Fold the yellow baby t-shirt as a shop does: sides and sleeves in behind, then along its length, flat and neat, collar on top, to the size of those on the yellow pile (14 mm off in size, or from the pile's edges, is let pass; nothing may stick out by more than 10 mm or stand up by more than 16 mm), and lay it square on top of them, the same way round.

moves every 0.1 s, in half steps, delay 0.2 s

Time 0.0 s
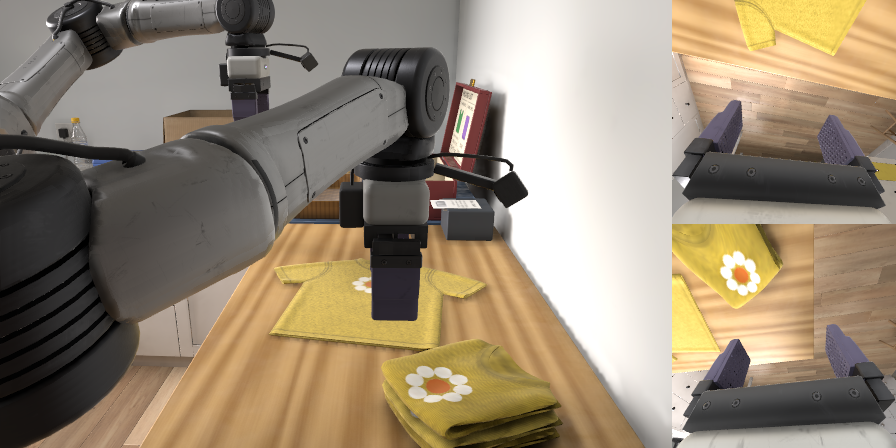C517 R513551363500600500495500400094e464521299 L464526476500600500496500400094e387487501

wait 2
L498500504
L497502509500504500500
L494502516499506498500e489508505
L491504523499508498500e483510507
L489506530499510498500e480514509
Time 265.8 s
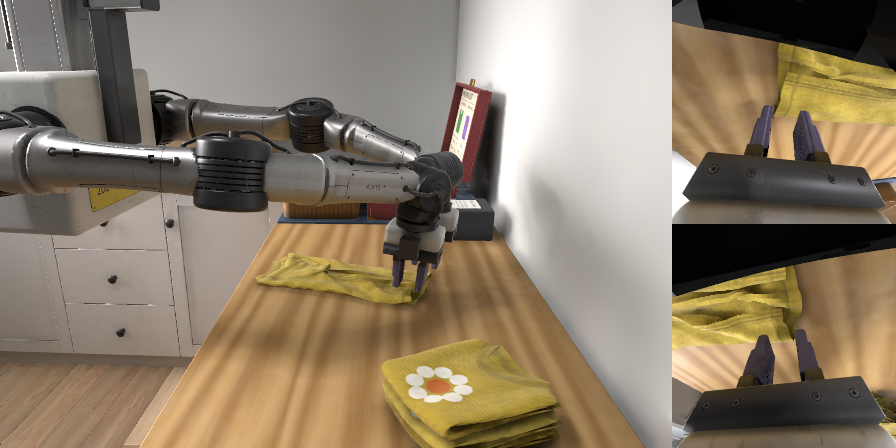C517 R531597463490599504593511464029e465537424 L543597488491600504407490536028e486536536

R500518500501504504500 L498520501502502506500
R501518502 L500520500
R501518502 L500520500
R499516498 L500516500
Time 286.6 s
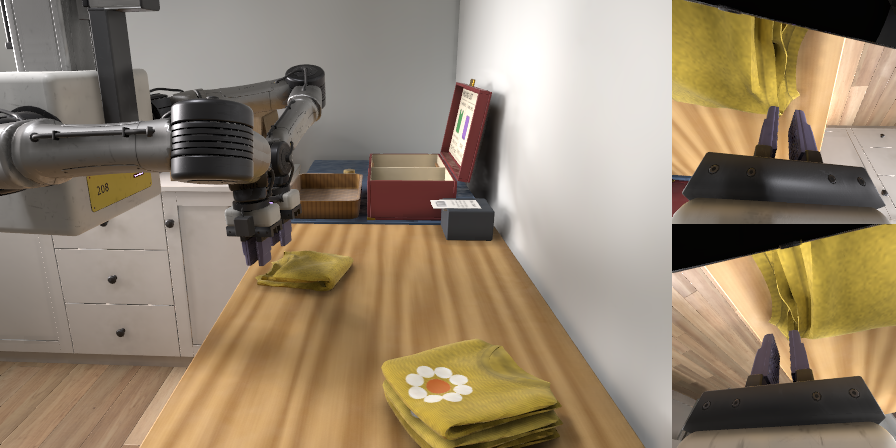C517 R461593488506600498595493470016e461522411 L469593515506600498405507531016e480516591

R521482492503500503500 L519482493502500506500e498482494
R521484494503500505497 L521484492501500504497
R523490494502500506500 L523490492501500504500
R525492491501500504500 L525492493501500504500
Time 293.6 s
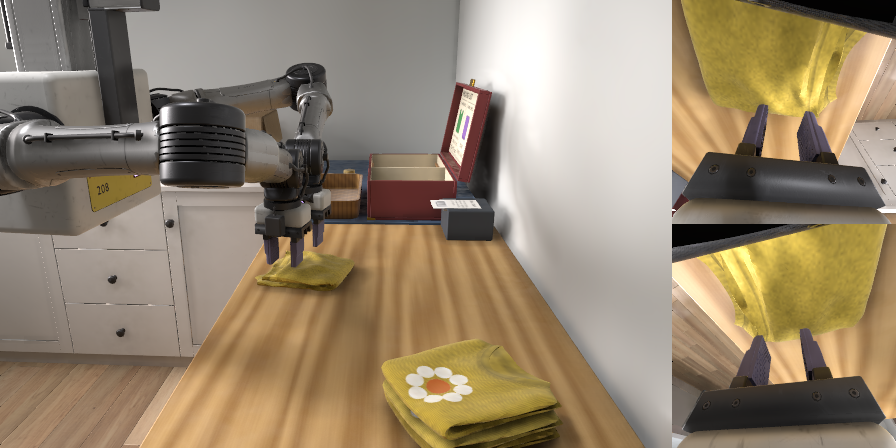C517 R474592483500600500595500469039e460524406 L483592511500600500405500531039e481516587

R494500458500508500500 L502500456500508500500 B499507519
R493500459500508500500 L499500457500508500500 B499507520
R492500463500506500500 L498500462500506500500 B500507519
R496498468500506498500 L501500465500506498500e509496464 B500506516
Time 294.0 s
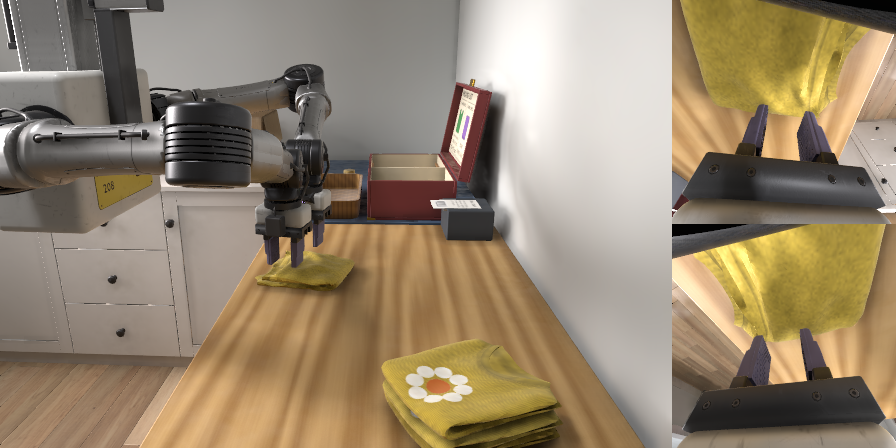C517 R474593484500600500595501469039e462524406 L483592511500600500405500531039e479517587

R497500474 L503500471 B500505512
R495502483500504500500 L499500482500502500500 B500503508
hold
hold
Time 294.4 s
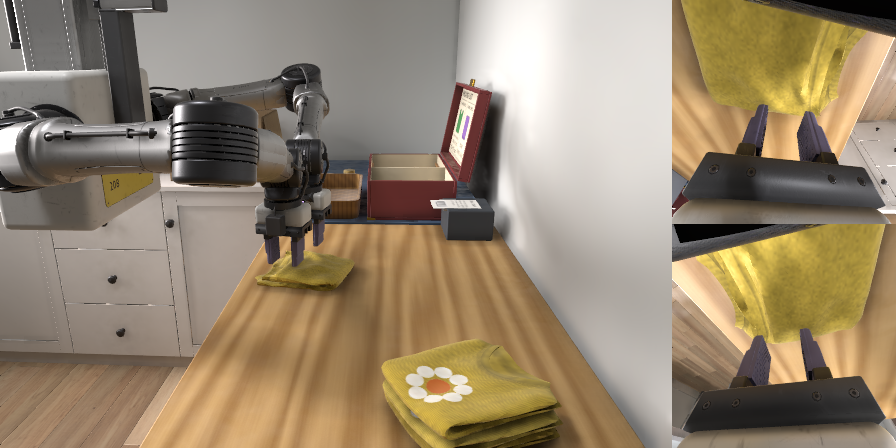C517 R474593484500600500595500470039e464523406 L483592512500600500405500530039e478517588

hold
hold
hold
R500502500e500496502 L500502500e502496498
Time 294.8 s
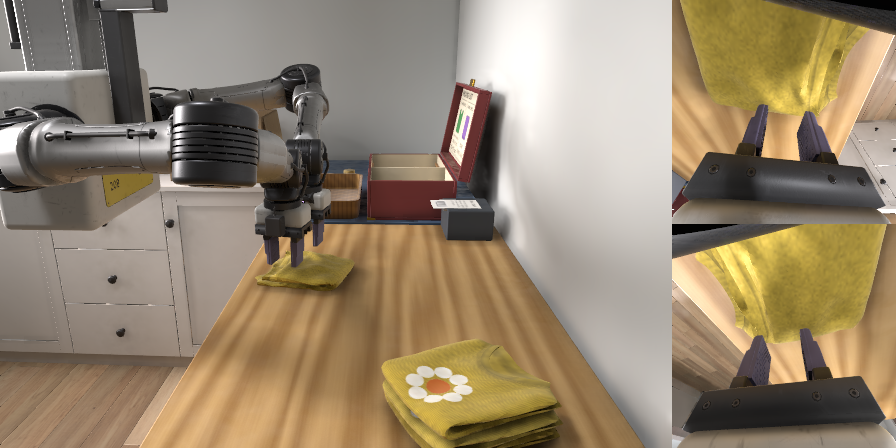C517 R474593484500600500595500469039e464523406 L483592511500600500405500530039e478517588

Re502494502 Le503494495
Re502492502 Le503490495
Re503490504 Le503490495
Re503488504 Le503488495
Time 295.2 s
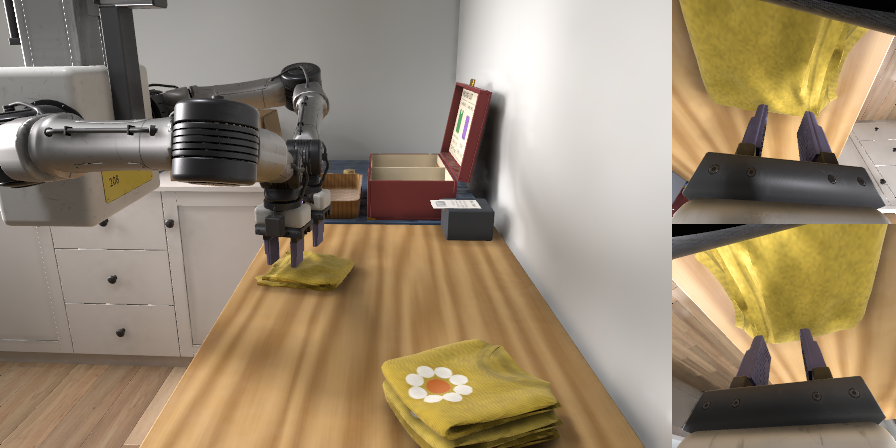C517 R474593484500600500595500469039e464522406 L483592511500600500405500530039e479515587

Re503486504 Le505486495
Re503486506 Le505486493
Re503484506 Le505484493
Re503484506 Le505482493
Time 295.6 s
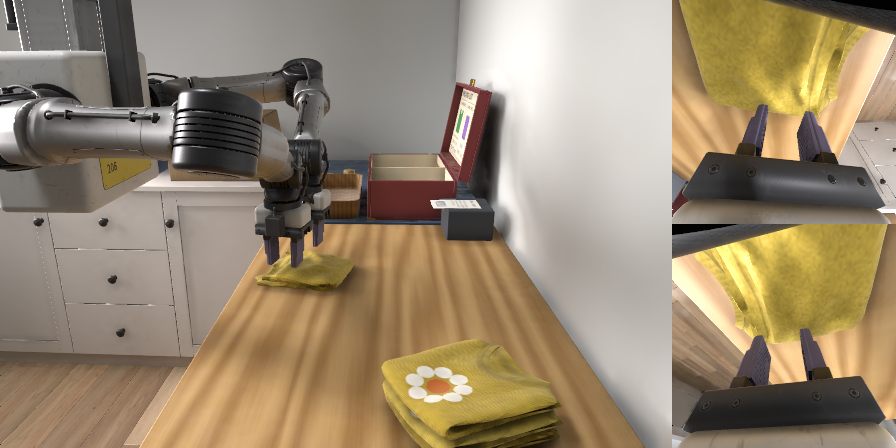C517 R474593484500600500595500469039e465519407 L483592512500600500405500530039e479513586

Re503484506 Le505484491
Re501482508 Le503486493
Re501484506 Le503484493
Re501486506 Le501484494
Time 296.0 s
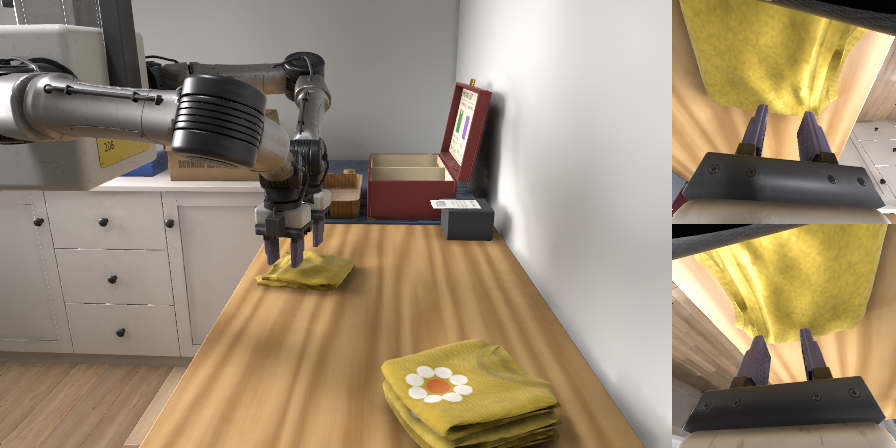C517 R474593484500600500595500469039e465516409 L483593511500600500405500530039e480509584

Re501488506 Le501486494
R500498500e501488504 Le501488494
Re501488504 L500496500e499488494
Re501490504 Le499492496
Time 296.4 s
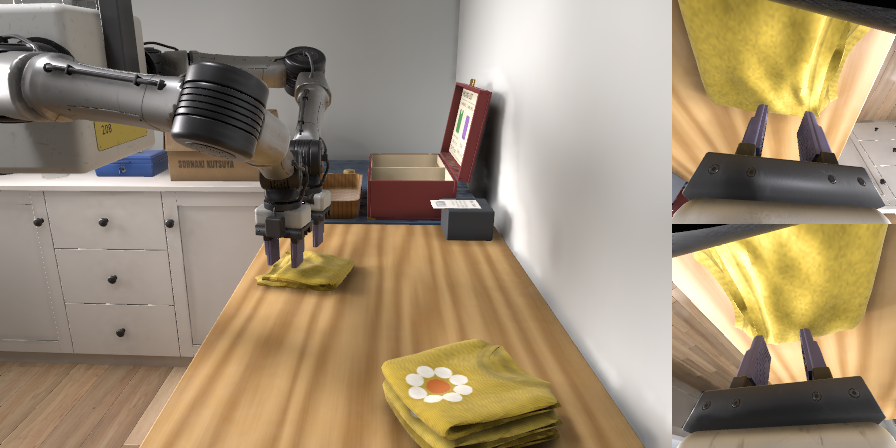C517 R474593484500600500595500469039e465513410 L483593512500600500405500530039e480506583

Re500492502 Le500494498
hold
hold
hold
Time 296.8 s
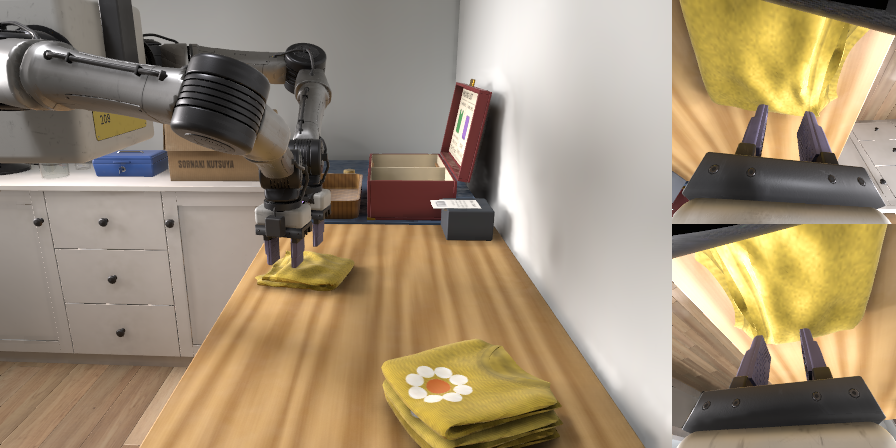C517 R474593484500600500595500469039e465512410 L483593512500600500405500530039e480505582

hold
R502498500 L502500500
R504498499 L504500497
R510500498 L507500495500500502500
R514502498500500502500 L513502494
R518502497 L517504491500500502500
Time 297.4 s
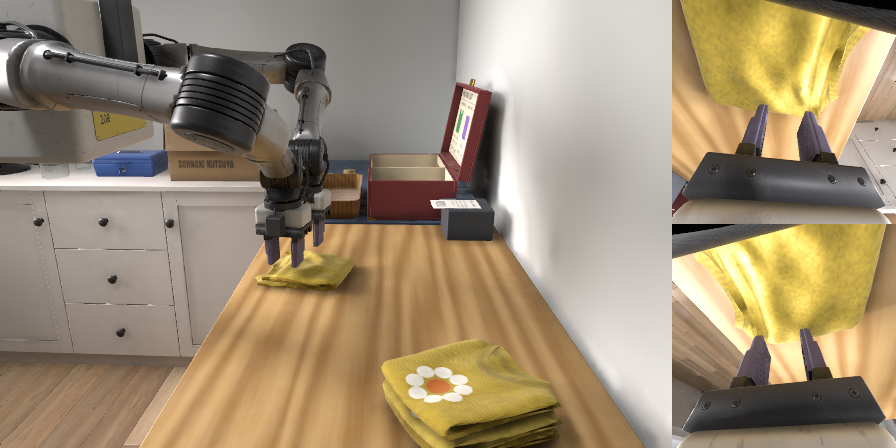C517 R475593484500600500595500469039e465512410 L484592511500600500405500530039e481505582

R522502497501500504500 L519504489500500502500
R523504494503500504500 L521504489501500504500
R523506494503500504500 L523504488
R523506494501500504500 L521506489501500504500
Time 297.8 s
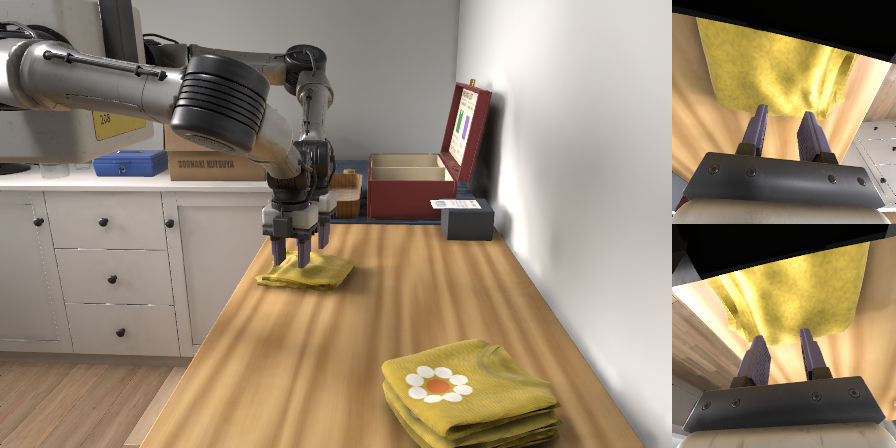C517 R479593483498600501595502469039e465512410 L487593509498600501405498530039e481507579

R522508497501500504500 L519510491503500504500
R516514498501500504500 L515514494503500504500
R510518498501500504500 L509518495501500504500
R504522499 L504522497
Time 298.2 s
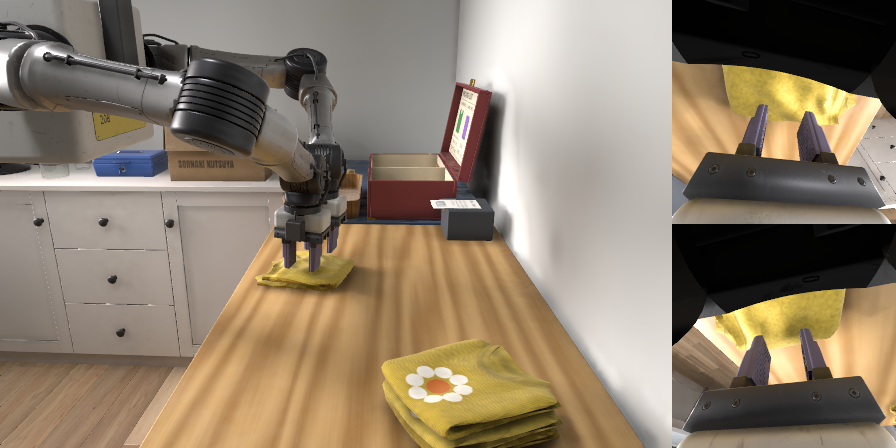C517 R484595482495600502595505469039e465514411 L492595507495600502405495530039e481509576

R502522500 L500524500
R500520500 L500520500
R500516500 L500516500e499506494
R500510500 L500510500e501498492
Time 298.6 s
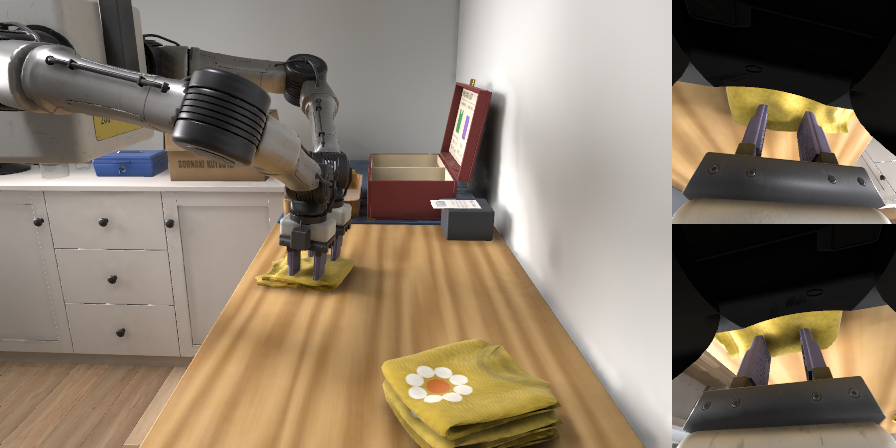C517 R484599482494600502595507469039e465517412 L492600507494600502405493530039e481513575

R500506500500500500507 L500506500500500500507e501500492
L500504500e500504498
R500502500
hold
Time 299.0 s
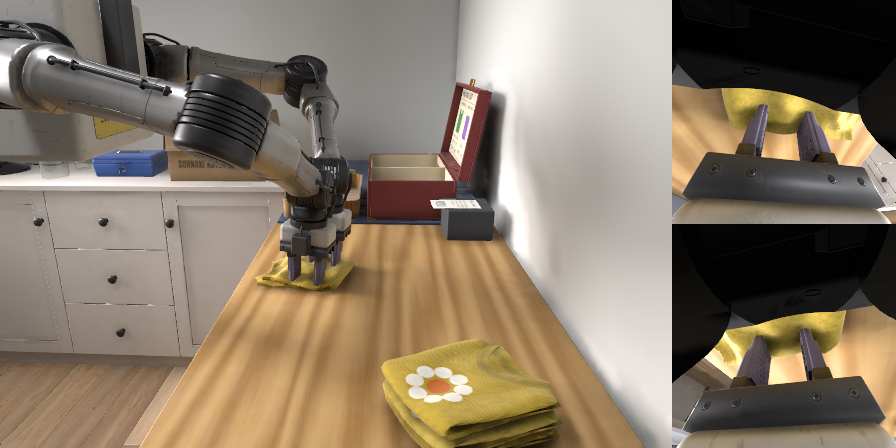C517 R484601482494600502595507469039e465517412 L492601507494600502405493530039e481513574

hold
hold
R498502500500500500508 L500502500500500500508
R496502501 L496502503
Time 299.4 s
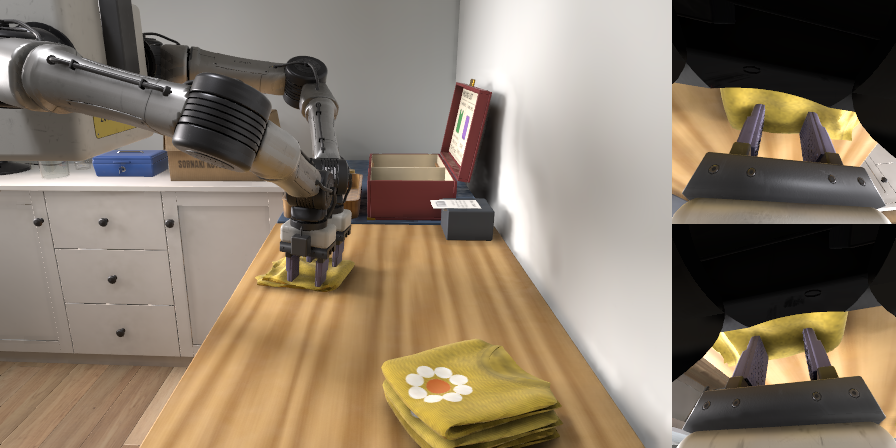C517 R484601482494600502595507469045e465517412 L492601507494600502405493530046e481513574

R494500501500500500509 L494500503500500500509
R492500503 L492500503
R490500503500500500508 L490500502500500500508
R490500503 L490500502
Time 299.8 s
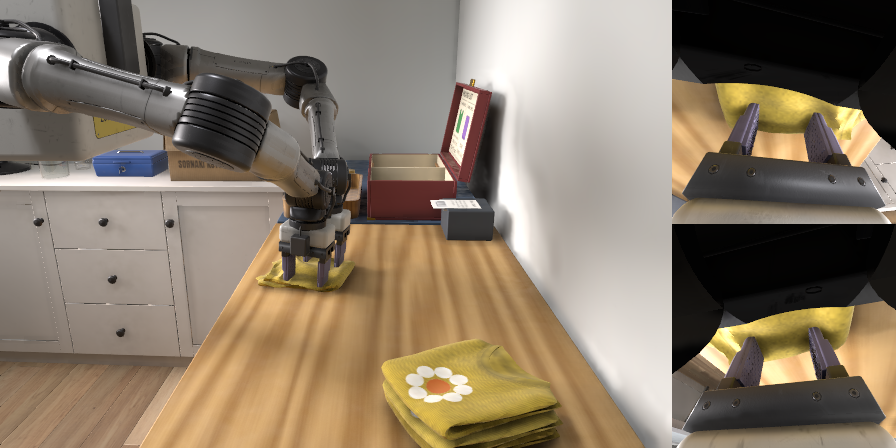C517 R484601482494600502595506470062e465517412 L492601507494600502405494530062e481513575

R490500502500500502509 L490500503502500500508
R490500502 L490500503
R490500502500500500506 L490500503500502502507
R490502503 L490500503
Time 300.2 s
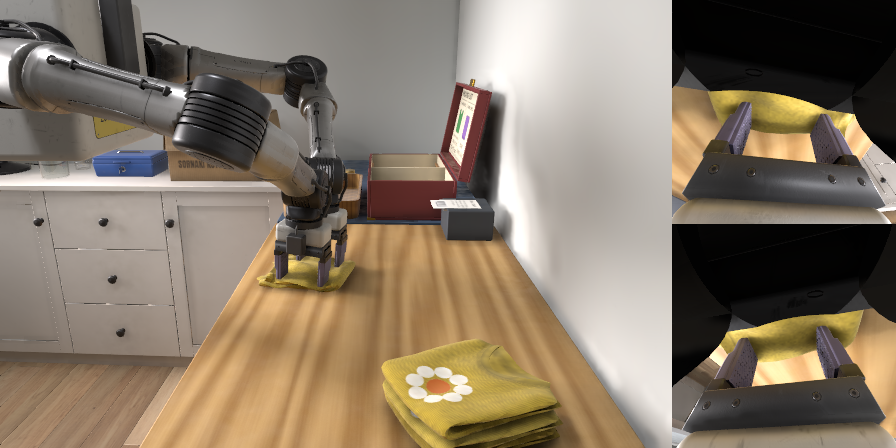C517 R482601483493600502595507470078e465517412 L490601508494600502405494530078e481512575

R490502503 L490500503500500500500
R490500503 L490500502
R492500501 L490502502
R494500501
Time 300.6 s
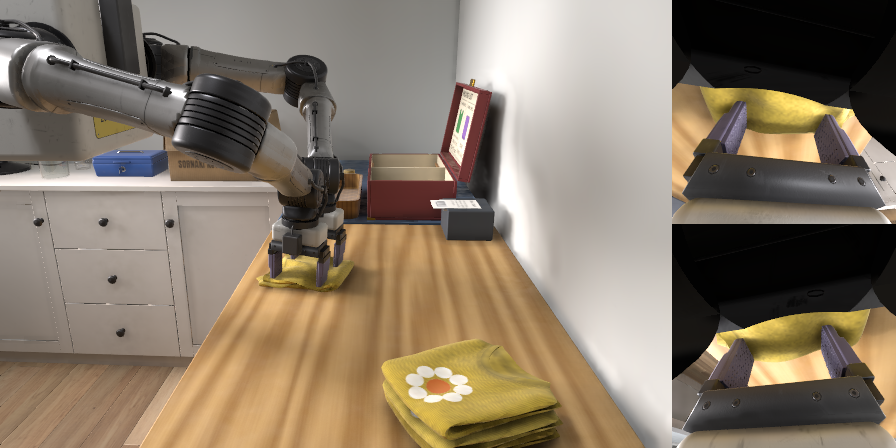C517 R480601484494600502595506469084e465518412 L488601508494600502405494531084e481512576

hold
hold
hold
hold
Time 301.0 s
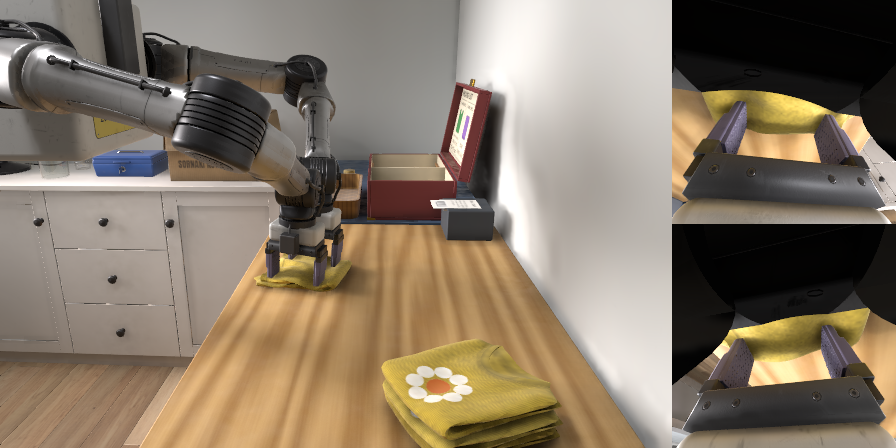C517 R479601484494600502595507470084e465518412 L487601508494600502405493531084e481512576

hold
L498502502
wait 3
R500502500500500498500 L498502500500500498500
R498504500499500494500 L498504500497500494500
hold
R496502503 L494504503
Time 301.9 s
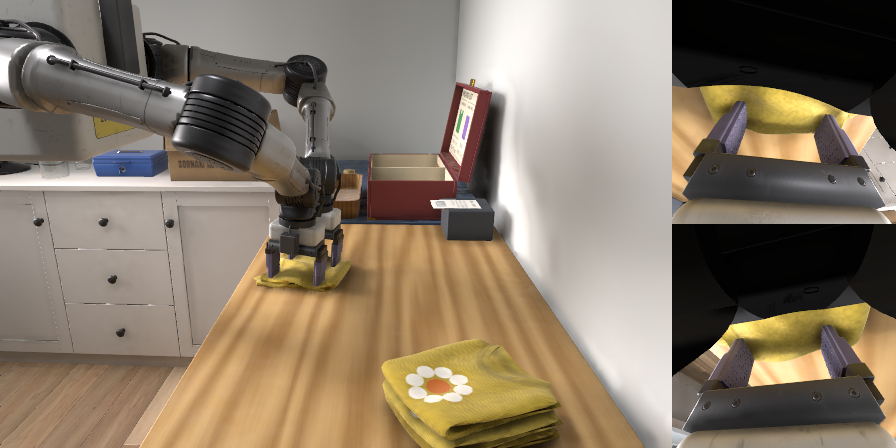C517 R479601484495600502595505469084e465518412 L487601508495600502405495531084e481512577

R496500501 L492502503500498500500
R492500501500498500500 L490502503
R490502502500496500500 L488502504502496502500
R490502503500496500500e505492507 L486502504502496502500
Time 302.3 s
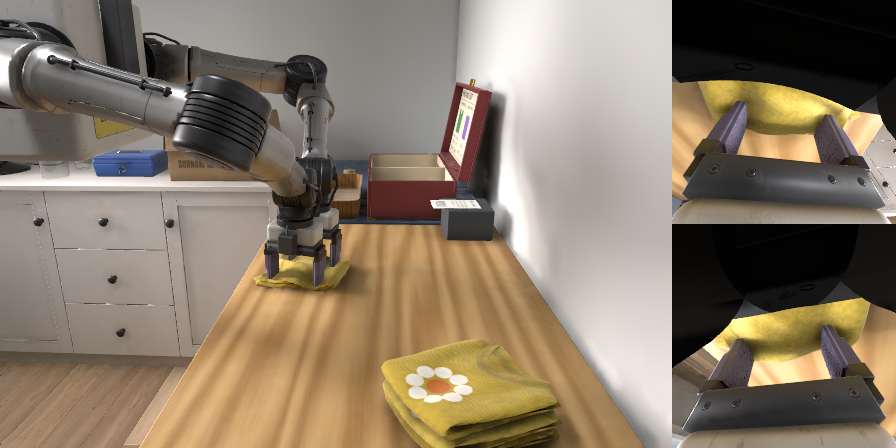C517 R479601484497600502595504470084e465518412 L486602509497600501405497530084e480512578

R488500504500496500500e505492509 L484502504500496500500
R487500506500494500500e503496504 L481502505500494500500
R483502505500494502500e500502502 L477502508500494500500
R481502505500494502500e500502502 L475502508500494502500
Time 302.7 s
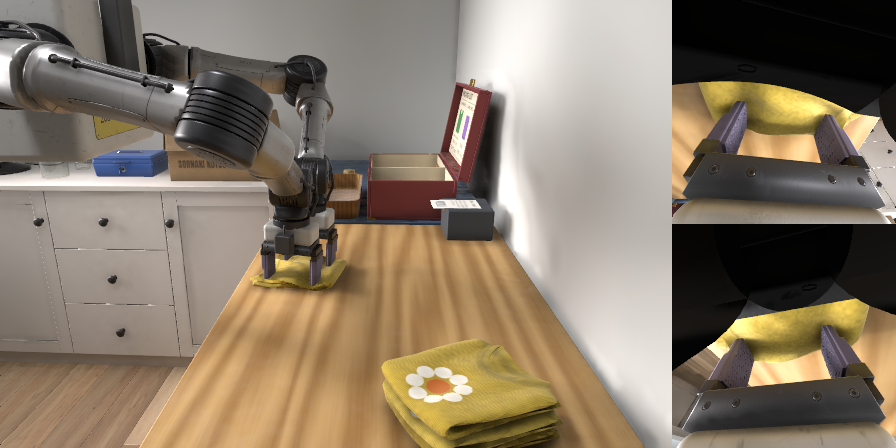C517 R476601485497600501596503473084e465516413 L484602510497600501404497527084e480512579

R479500505500492500500e501504504 L473500508500492502500
R477500508498492500500 L469502507500492500500
R477502508500492500500 L469502509500492500500e499498506
R477500508500490500500 L469502509500492502500e499498506
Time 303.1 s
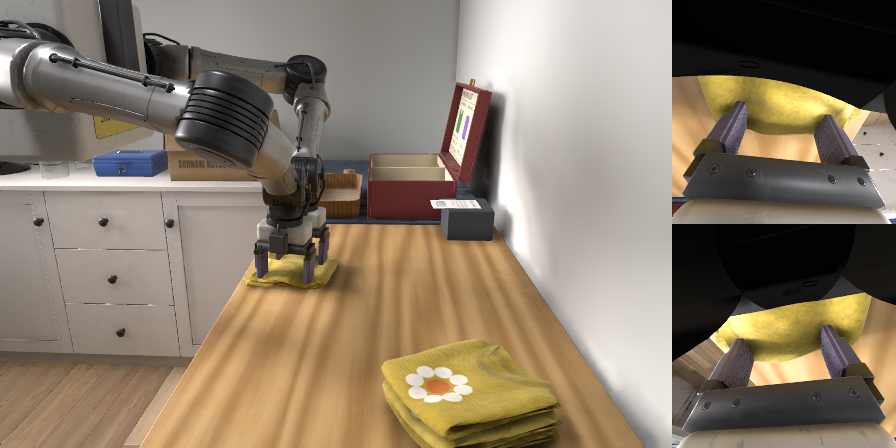C517 R473601486497600501597503478084e466517414 L478602511496600501403496522084e480513581

R479500505500490500500 L469502509500492502500e499500506
R477500508500492502500 L469502509500492500500
R479502507500494502500 L471500509500492500500
R481502507500494500500 L473502508500492502500
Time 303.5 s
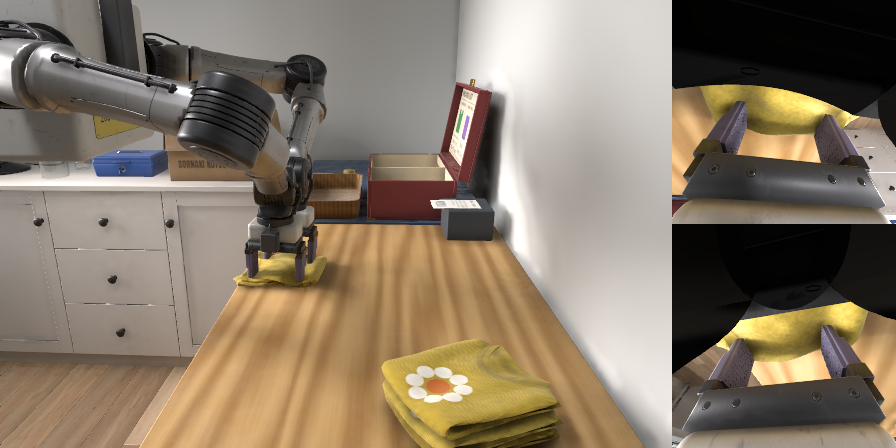C517 R468601487497600501599503484084e466517414 L472602513496600500401496516084e480512582

R483502505500492500500 L477502506500494502500
R483500505 L479502505500494500500
R486500504500496500500 L483502505
R488502504500496500500 L484502504502496500500
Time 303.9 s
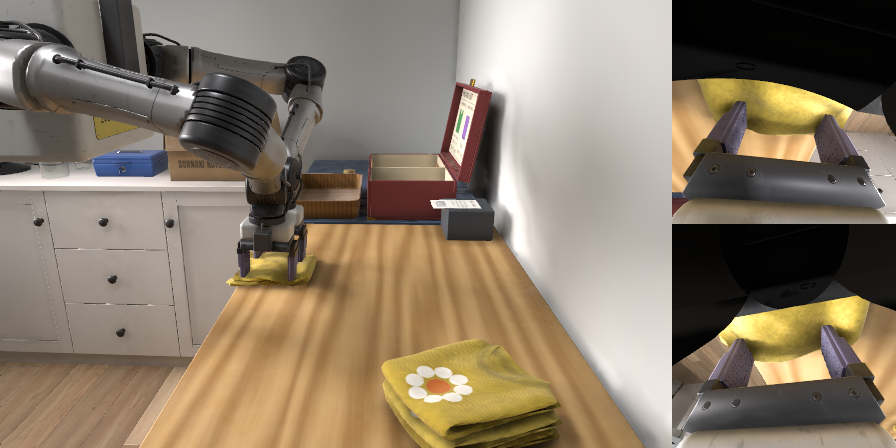C517 R464601488496600501599504489084e466518415 L467602514496600500401496511084e479513584

R490502502 L488500504
R492500501500498500500 L492500501500498502500
R494500501500498500500 L494502501
L494502501500498500500
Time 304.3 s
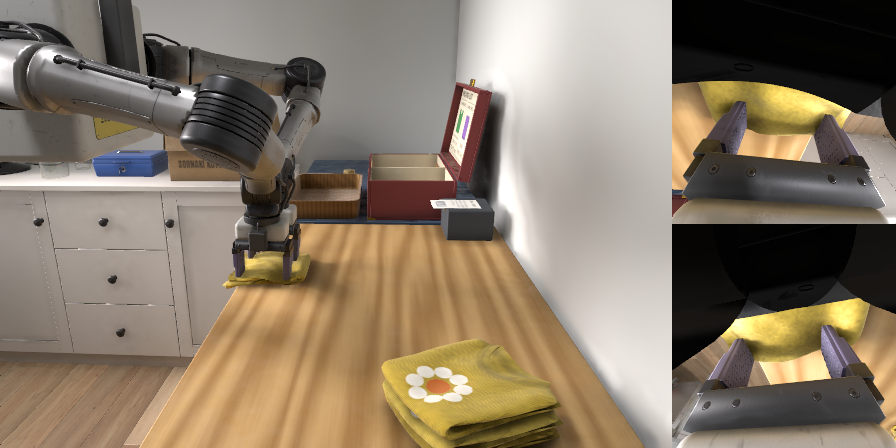C517 R462601489497600501600503491084e466518416 L464602515497600500400497509084e479514584

R498502500
hold
L498502500500500502500
hold
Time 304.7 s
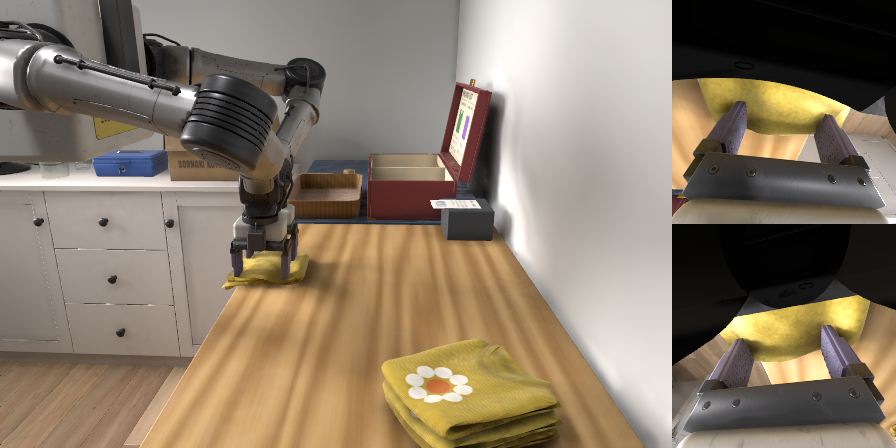C517 R462601489497600501600503492084e466518416 L463602515497600500400497508084e479514584

hold
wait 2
R498498500 L500498500
R498492500 L500494500
R500486500 L500486500
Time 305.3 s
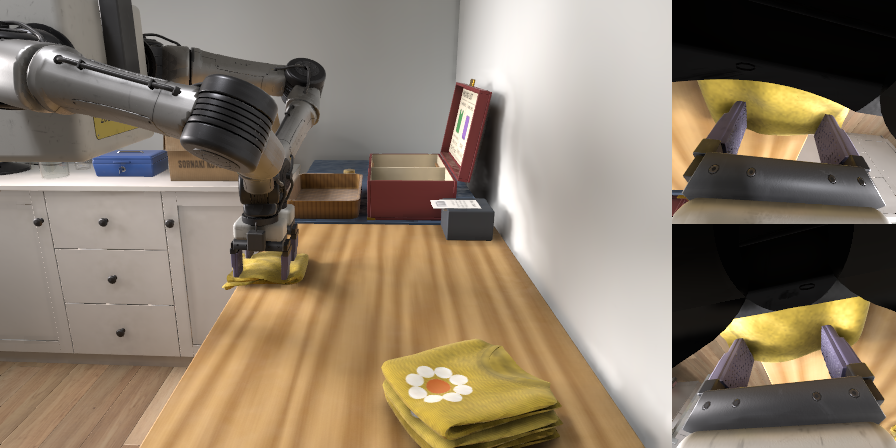C517 R462601489497600501600503492084e466518416 L463602515496600500400496507084e479514584

R500480500 L500480500
R500472500 L500472500
R500468500 L498470502500500498497
R494476501498498490500 L494476503500500488497
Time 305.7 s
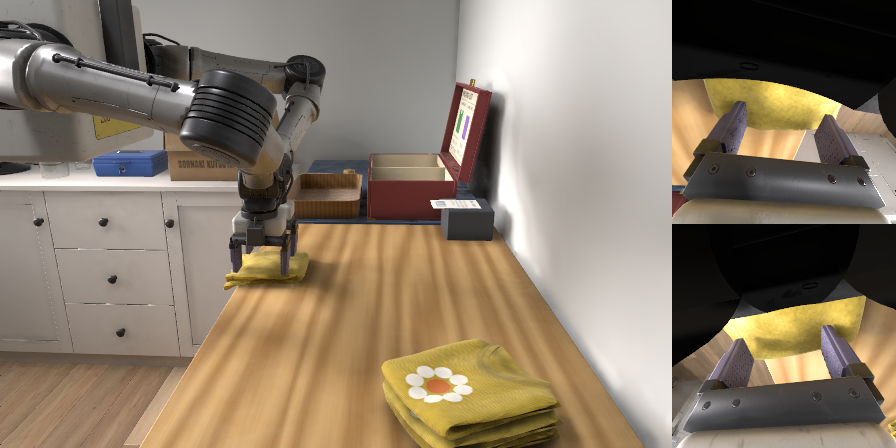C517 R461597489497600501600503492084e466516415 L463598515496600500400496507084e479512585

R486488500497498478497 L488488504499500478500
R476496500498500474500 L476494504498500476500
R469498499498500476500 L469496507498500476500e502504488
R467498497499500478500 L469496507499500478500
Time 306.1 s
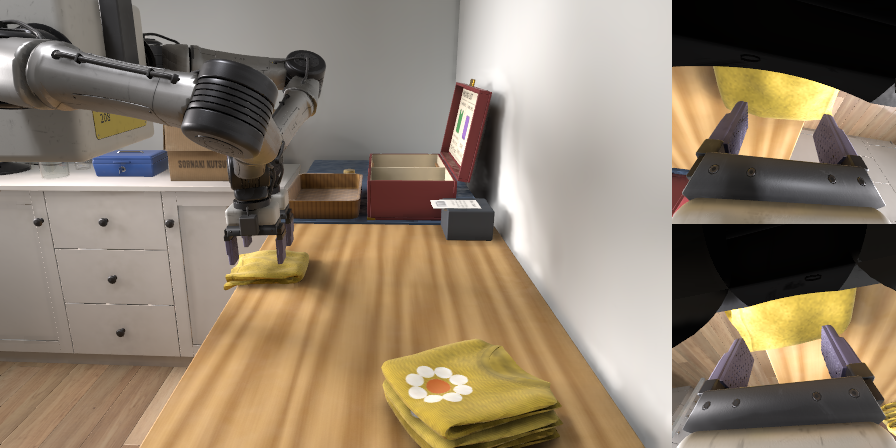C517 R459594489509600499599491493084e467514416 L461594516508600499401508507081e479510585

R467498497499500480500 L469498507499500480497
R465498497499500480500e503514522 L467498507499500480500
R465500497497500478496e506516527 L467498507499500478500
R469500499498500474500e505522532 L469500507498500474500
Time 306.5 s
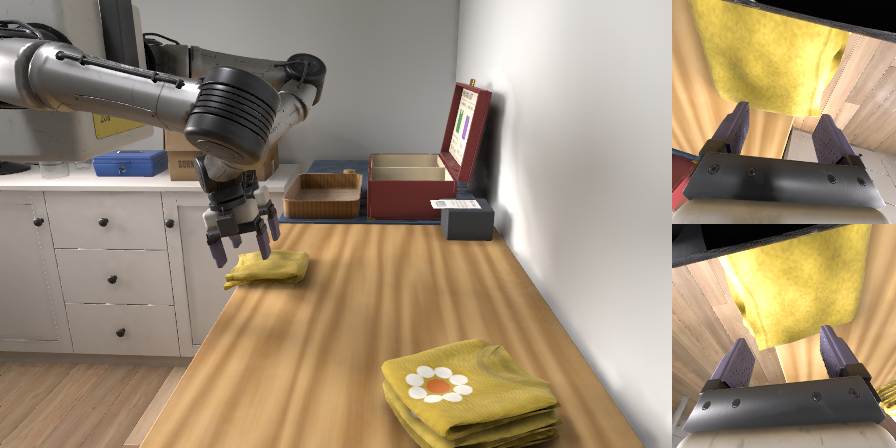C517 R452593488524597499597476493081e468517419 L454593517524597498403524507078e480513582

R473502498498500474500 L473502506498500472497
R475506498498500472500 L476506504498500472500
R480510499498500472496 L481510505498500472500
R480518499498500472500 L481516505500500472500
